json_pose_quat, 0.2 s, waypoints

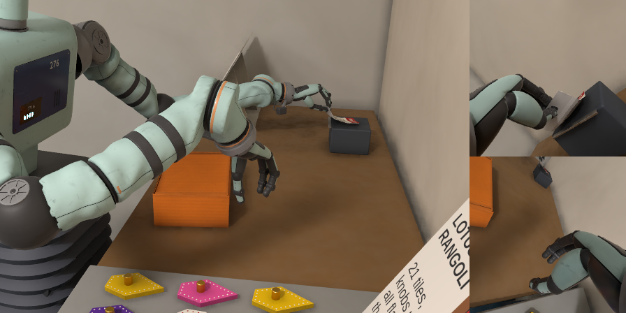R 564 -94 163, 0 1 -100, 55 84 1, 37, tips 13 14 105, 18 64 105, 4 64 106. L 634 596 115, 64 31 -71, -64 -31 -71, 0, tips 13 -37 101, 18 -43 104, 3 -44 104. Base. Camera 722 -876 556, -22 90 -38, 97 24 2
{"right": {"position": [0.564, -0.094, 0.163], "rotation": [0.001, -0.286, -0.958, -0.003], "gripper": 0.037, "thumb": [0.013, 0.014, 0.105], "index": [0.018, 0.064, 0.105], "middle": [0.004, 0.064, 0.106]}, "left": {"position": [0.634, 0.596, 0.115], "rotation": [0.323, -0.783, 0.492, -0.203], "gripper": 0.000, "thumb": [0.013, -0.037, 0.101], "index": [0.018, -0.043, 0.104], "middle": [0.003, -0.044, 0.104]}, "base": [0.000, 0.000, 0.000]}

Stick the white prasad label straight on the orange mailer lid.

{"right": {"position": [0.564, -0.094, 0.162], "rotation": [0.002, -0.286, -0.958, -0.003], "thumb": [0.012, 0.014, 0.105], "index": [0.018, 0.064, 0.106]}, "left": {"position": [0.636, 0.596, 0.135], "rotation": [0.321, -0.783, 0.492, -0.202], "thumb": [0.018, -0.064, 0.085], "index": [0.015, -0.021, 0.091], "middle": [0.004, -0.033, 0.097]}}
